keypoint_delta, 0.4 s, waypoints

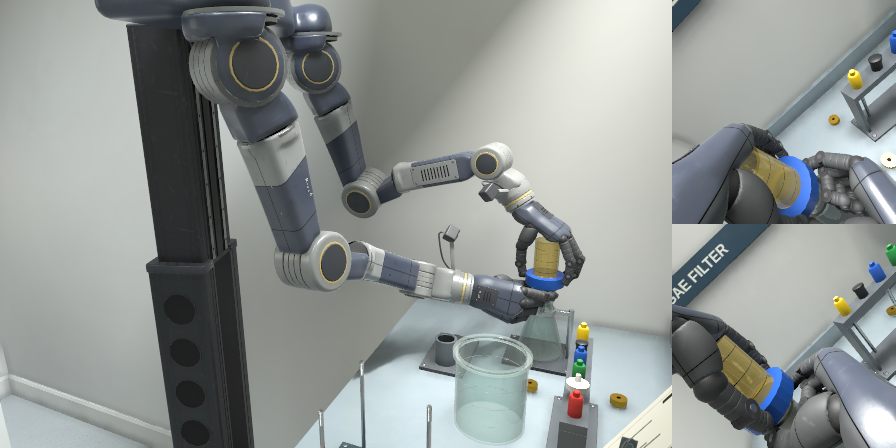R 379 413 929, 91 18 38, 39 0 -92, 20, tips 15 22 124, 15 71 125, 6 44 67, -10 41 59, -22 41 54. L 381 379 928, 0 100 0, -83 0 55, 63, tips 15 -9 124, 21 -86 125, 4 -87 125, -13 -81 121, -28 -83 109. Base. Camera 555, -1 28 96, 100 4 0

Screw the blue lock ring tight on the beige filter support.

R501500499505500487493500515t502516497i502487498m500500496r500501497l500501498 L501505502561500522438501479t501474496i500514499m500509499r500501500l500500500 B500500500
